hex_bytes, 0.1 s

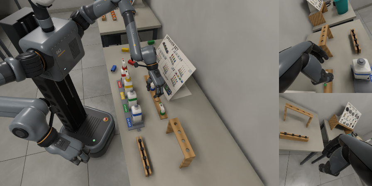R -228 636 235, 0 100 0, 94 0 -33, 28, tips 16 24 123, 26 69 124, 6 69 124, -13 40 66. L 74 732 626, -17 98 -8, -65 -5 76, 43, tips 17 -17 123, 26 -77 125, 6 -76 125, -13 -41 66. Base. Camera 1720, 0 76 65, 100 0 0

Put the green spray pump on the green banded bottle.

800800800800800800B508008008008008008008008008008008008007B27A97FB7CE8176688ED800800800800800800800800800800800800800800800
